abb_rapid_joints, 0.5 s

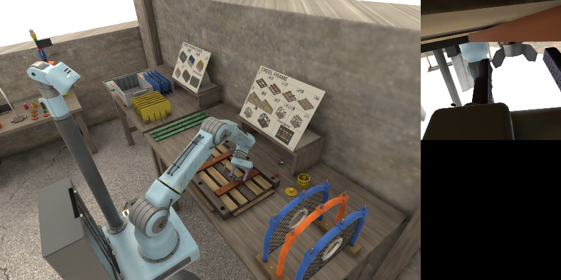R joints -15 62 4 76 -65 136 -58, 502 101 71, -78 -45 -42, 50 -86 -1, 59. Torso joints 497. Base. Camera -10 -622 950, 39 70 -60, 84 -54 -8
MoveAbsJ [-15.5,61.8,3.9,76.1,-64.7,135.9,-57.8], vmax, fine, tool0;
g_MoveTo 58.7;
Set_torso [496.9];
Set_base [0.0,0.0,0.0];

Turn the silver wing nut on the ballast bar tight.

MoveAbsJ [-11.2,52.0,8.8,85.6,-50.7,111.1,-40.8], vmax, fine, tool0;
